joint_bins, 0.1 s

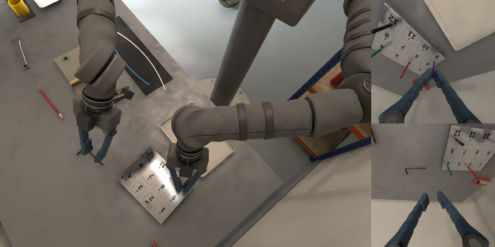R joints 95 15 -102 62 -123 69 -153, 784 -68 175, 53 7 -85, -14 99 -1, 24. L joints 91 23 -105 76 -137 88 -116, 701 169 88, 37 21 -91, -50 87 0, 4. Camera 768 188 760, -32 -18 -93, -60 80 5

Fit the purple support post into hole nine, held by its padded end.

128 128 128 128 128 128 128 49 128 128 128 128 128 128 128 0
